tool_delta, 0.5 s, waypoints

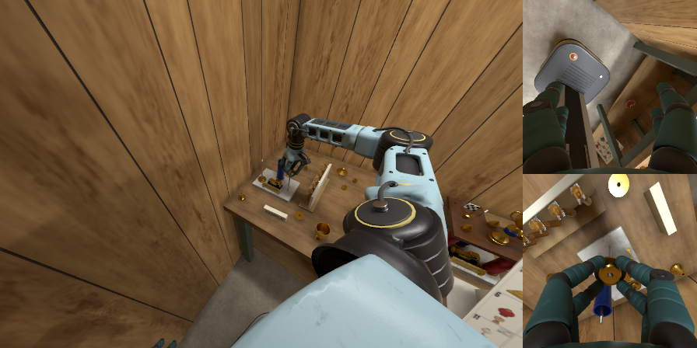R 131 530 550, 0 100 0, -89 0 -45, 11, tips 20 -13 130, 19 15 131, -19 17 131, -19 -16 131. L -254 666 -57, 21 92 33, 4 -34 94, 112, tips 19 66 131, 19 -66 131, -19 -66 131, -19 66 131. Base. Head -42 45. Camera 1458, 0 71 71, 100 0 0

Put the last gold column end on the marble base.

R500500554500500500489t499511495i500483493m500483493r500517493 L500500500 B500500500
